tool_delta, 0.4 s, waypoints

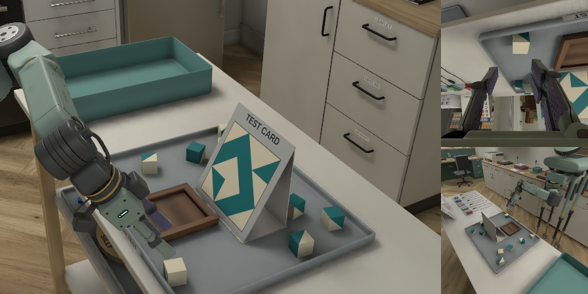R -74 705 820, 54 82 18, -32 0 95, 52. Base. Camera 828, 2 53 85, 100 -4 0

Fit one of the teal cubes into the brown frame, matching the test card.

R524513554501501500500
